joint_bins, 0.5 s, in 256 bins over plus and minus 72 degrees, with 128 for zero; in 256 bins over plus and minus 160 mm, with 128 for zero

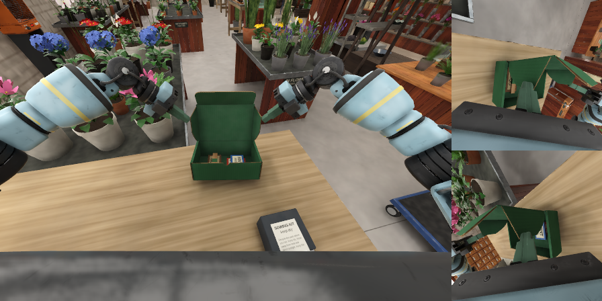R joints 97 37 -64 78 -77 75 -137, 606 -143 212, 8 64 -76, -10 -76 -64, 0. L joints 104 40 -76 80 -71 68 -137, 604 143 212, 10 -63 -77, 11 -76 64, 0. Torso joints 441. Base. Head 0 50. Camera 172 0 548, 64 0 -77, 0 -100 0

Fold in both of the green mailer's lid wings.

128 125 127 130 126 126 132 0 128 125 127 129 126 126 132 0 128 128 128 128 128 128
